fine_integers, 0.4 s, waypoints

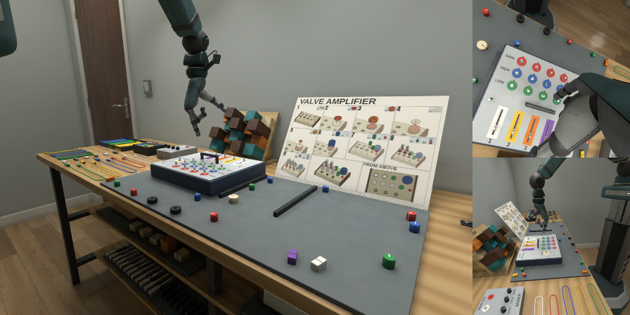R 652 -138 196, 39 -46 -80, -52 61 -60, 71, tips 16 -12 123, 15 106 124, 6 43 75. Base. Camera -104 -406 266, 94 23 -23, 24 -97 -1
65245,-13827,19581,-9652,26104,-8764,7104,1556,-1166,12294,1543,10559,12353,603,4317,7457,0,0,0

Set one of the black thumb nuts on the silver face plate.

64511,-13854,20508,-8683,26417,-9068,4812,1556,534,12494,1543,8759,12552,602,4316,7445,-14,0,2
